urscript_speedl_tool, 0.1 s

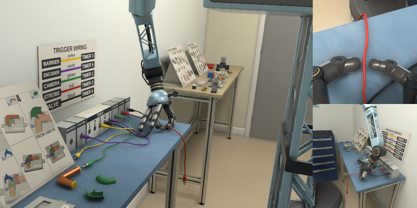R 70 481 1418, 25 87 -41, -66 -16 -74, 13, tips 0 -19 158, 30 125 157, 0 17 160, -30 125 156. Camera 1350, 2 25 97, 100 -6 0

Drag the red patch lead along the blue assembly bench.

speedl(in_tool([0.010, 0.000, -0.003, 0.00, 0.00, 0.00]), a=5)
rq_move(246)
set_thumb([0.000, 0.000, 0.000])
set_index([0.000, 0.000, 0.000])
set_middle([0.000, -0.015, 0.000])
set_ring([0.000, 0.000, 0.000])
